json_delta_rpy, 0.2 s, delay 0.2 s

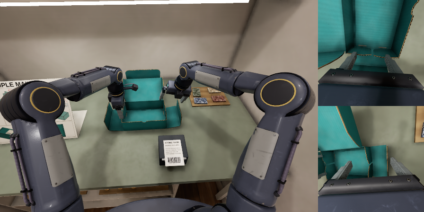R 597 -110 986, 27 24 -93, 1 -97 -25, 108. L 578 155 940, 1 -1 -100, -100 -1 -1, 79. Base. Head -4 46. Camera 52 -6 1506, 69 -5 -72, -7 -100 0

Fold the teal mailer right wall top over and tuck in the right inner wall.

{"right": {"position": {"x": 0.7, "y": 5.0, "z": -36.7}, "rotation": {"roll": 1.3, "pitch": 2.2, "yaw": 0.8}}}
